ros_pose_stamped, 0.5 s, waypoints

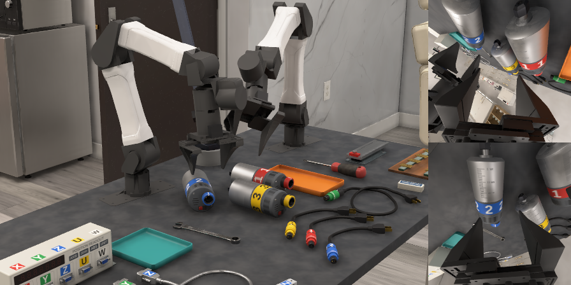R 241 -224 97, 15 0 -99, 35 93 5, 75. L 243 -95 119, 52 -60 -61, 52 79 -34, 75. Camera 1443 -1304 661, -70 65 -30, 68 74 -1
right_pose: {position: {x: 0.2414, y: -0.2240, z: 0.0967}, orientation: {x: 0.182, y: 0.980, z: 0.013, w: 0.076}}
right_gripper: {position: 0.0750}
left_pose: {position: {x: 0.2427, y: -0.0949, z: 0.1191}, orientation: {x: 0.187, y: 0.876, z: -0.268, w: 0.353}}
left_gripper: {position: 0.0750}

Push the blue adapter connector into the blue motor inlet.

right_pose: {position: {x: 0.3343, y: -0.2253, z: 0.0997}, orientation: {x: -0.124, y: 0.988, z: 0.008, w: 0.090}}
left_pose: {position: {x: 0.2119, y: -0.1354, z: 0.1162}, orientation: {x: 0.189, y: 0.874, z: -0.275, w: 0.354}}
